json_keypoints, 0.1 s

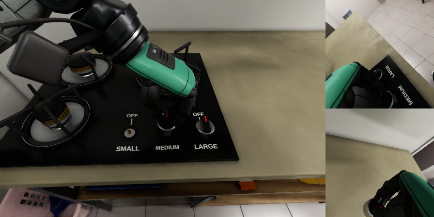R 621 -499 136, 0 1 -100, 73 -68 0, 7, tips 15 37 125, 20 59 126, 4 59 125, -12 53 122, -28 54 110. L 398 -19 65, -1 0 -100, 8 100 0, 7, tips 15 -33 124, 21 -56 125, 4 -54 126, -12 -51 121, -27 -53 109. Base. Camera 239 -2 286, 64 -2 -77, -2 -100 1
{"right": {"points": [620.6, -500.3, 256.1, 611.4, -490.4, 136.1, 630.9, -508.5, 136.0], "thumb": [15.3, 37.4, 124.6], "index": [20.4, 59.0, 125.7], "middle": [3.8, 59.0, 125.5], "ring": [-12.4, 52.9, 121.7], "little": [-27.5, 54.3, 109.5]}, "left": {"points": [399.4, -18.7, 185.3, 398.9, -5.6, 65.3, 396.7, -32.2, 65.4], "thumb": [15.2, -33.4, 124.3], "index": [20.9, -55.8, 124.7], "middle": [3.8, -54.4, 125.5], "ring": [-12.3, -50.7, 121.5], "little": [-27.2, -52.9, 109.3]}, "base": [0.0, 0.0, 0.000]}

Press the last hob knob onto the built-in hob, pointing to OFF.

{"right": {"points": [620.4, -500.3, 256.4, 613.7, -492.7, 136.4, 628.3, -506.3, 136.4], "thumb": [17.5, 57.3, 116.4], "index": [19.9, 45.1, 120.7], "middle": [4.2, 51.6, 122.4], "ring": [-12.4, 53.6, 121.7], "little": [-27.5, 54.2, 109.5]}, "left": {"points": [399.8, -18.8, 168.9, 399.0, -9.0, 48.9, 397.3, -28.9, 48.9], "thumb": [14.6, -51.4, 118.2], "index": [20.0, -46.6, 120.6], "middle": [4.5, -45.2, 121.1], "ring": [-12.3, -51.0, 121.4], "little": [-27.1, -52.9, 109.3]}}
